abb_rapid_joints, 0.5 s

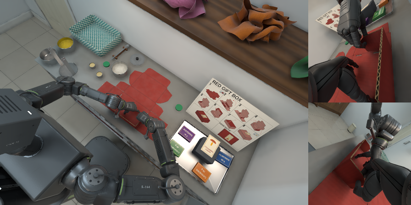R joints 52 58 -77 111 92 -41 -55, 431 -132 43, 17 10 -98, 0 99 11, 0, tips 15 30 91, 16 41 91, 5 38 52, -9 36 47, -18 36 43. L joints 45 24 -76 106 28 -63 36, 439 -45 11, 1 0 -100, -72 69 -1, 60, tips 13 11 102, 13 -87 104, 5 -37 63, -9 -34 56, -17 -33 50. Torso joints 686. Base. Camera 206 -308 967, 37 19 -91, 61 -79 8
T_ROB_R: MoveAbsJ [52.0,58.3,-76.9,110.9,92.1,-41.0,-55.1], vmax, fine, tool0;
T_ROB_R: g_MoveTo 0.0;
T_ROB_R: Set_thumb [14.6,29.6,90.6];
T_ROB_R: Set_index [16.5,41.3,91.1];
T_ROB_R: Set_middle [5.5,37.5,52.3];
T_ROB_R: Set_ring [-8.9,36.1,46.9];
T_ROB_R: Set_little [-18.4,35.5,42.8];
T_ROB_L: MoveAbsJ [45.1,24.0,-76.2,106.2,28.1,-62.9,36.0], vmax, fine, tool0;
T_ROB_L: g_MoveTo 60.1;
T_ROB_L: Set_thumb [12.6,10.7,102.3];
T_ROB_L: Set_index [12.9,-87.1,104.0];
T_ROB_L: Set_middle [5.1,-36.8,62.9];
T_ROB_L: Set_ring [-8.5,-33.7,55.8];
T_ROB_L: Set_little [-17.4,-32.9,50.1];
Set_torso [685.7];
Set_base [0.0,0.0,0.0];

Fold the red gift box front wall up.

T_ROB_R: MoveAbsJ [52.9,62.3,-76.2,117.8,91.0,-42.1,-51.3], vmax, fine, tool0;
T_ROB_R: g_MoveTo 2.7;
T_ROB_R: Set_thumb [14.9,25.2,90.8];
T_ROB_R: Set_index [16.4,44.5,92.3];
T_ROB_R: Set_ring [-8.6,35.8,47.0];
T_ROB_R: Set_little [-18.0,35.1,42.9];
T_ROB_L: MoveAbsJ [48.5,28.8,-74.6,111.9,35.8,-62.5,30.5], vmax, fine, tool0;
T_ROB_L: g_MoveTo 29.5;
T_ROB_L: Set_thumb [13.2,-10.9,90.0];
T_ROB_L: Set_index [13.1,-67.8,90.9];
T_ROB_L: Set_middle [5.0,-36.8,62.1];
T_ROB_L: Set_ring [-8.6,-33.3,55.1];
T_ROB_L: Set_little [-17.1,-32.9,50.1];
